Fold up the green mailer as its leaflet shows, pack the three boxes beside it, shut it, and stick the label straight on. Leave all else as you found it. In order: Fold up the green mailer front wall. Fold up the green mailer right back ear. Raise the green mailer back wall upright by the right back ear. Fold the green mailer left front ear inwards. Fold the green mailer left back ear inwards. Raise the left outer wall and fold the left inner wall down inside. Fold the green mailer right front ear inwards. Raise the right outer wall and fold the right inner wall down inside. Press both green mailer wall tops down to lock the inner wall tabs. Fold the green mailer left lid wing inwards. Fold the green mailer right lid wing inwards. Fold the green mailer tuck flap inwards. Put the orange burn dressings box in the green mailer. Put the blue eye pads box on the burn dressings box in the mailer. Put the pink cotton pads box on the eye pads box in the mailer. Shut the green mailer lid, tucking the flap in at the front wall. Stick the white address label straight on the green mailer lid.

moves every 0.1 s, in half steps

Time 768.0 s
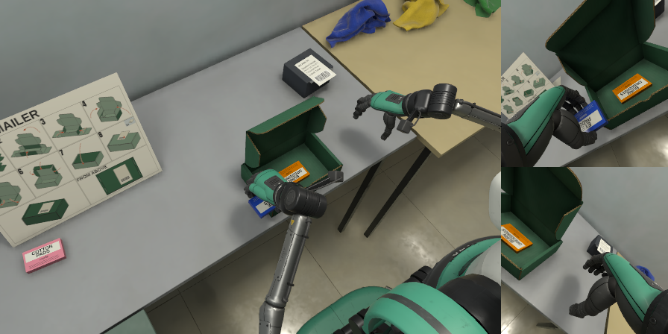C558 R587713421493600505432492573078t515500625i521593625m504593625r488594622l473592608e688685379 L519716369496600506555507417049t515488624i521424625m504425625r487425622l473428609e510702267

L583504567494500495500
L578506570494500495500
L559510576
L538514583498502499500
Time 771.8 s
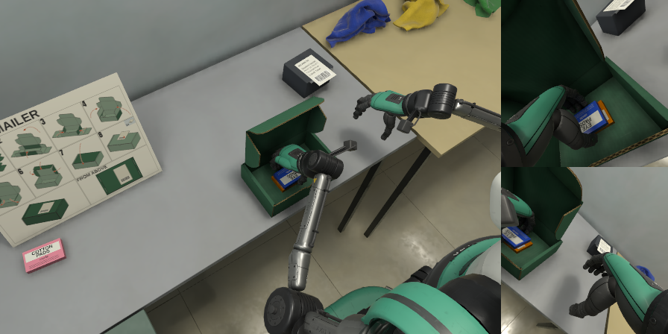C558 R587713421493600505432492573078t515500625i521593625m504593625r488594622l473592608e688685379 L535737398499600502555502416060t514493624i521419625m504418625r488418622l473421610e526706295

Lt500499500
R509500501 L500492500l500495500
R540500513 L500464500t500498500l500497500
R570498525 L501436498l500498500
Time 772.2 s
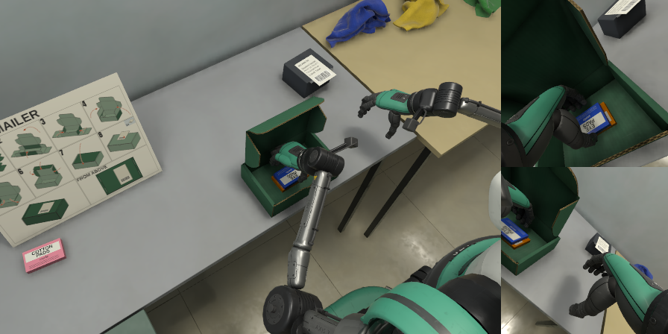C558 R593713423493600505432492573078t515500625i521593625m504593625r488594622l473592608e691683378 L535732398499600502555502416060t515491624i521416625m504416625r488416622l473414609e525706296

R584498529500498500500 L503426491
R587498530 L506434477501500502500
R585498531 L508450450503500503500
R584500529 L506466423503500503500
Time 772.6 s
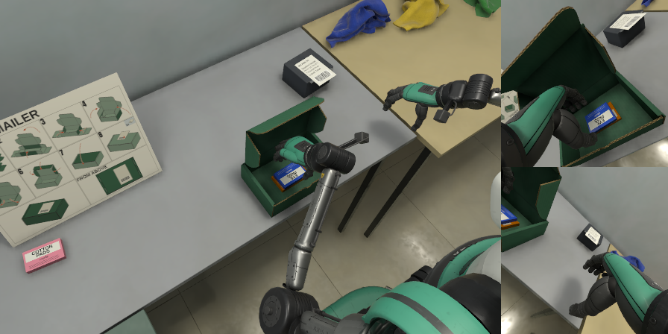C558 R612712430493600505431491572078t515500625i521593625m504593625r488594622l473592608e707668373 L536719390497600504555505417060t515491624i521416625m504416625r488416622l472414609e523705295

R583500527500498500500 L493478414503500503500
R575498525 L473486418e466500424
R545496516 L447494428500502500500e459490421
R514498506 L426498437
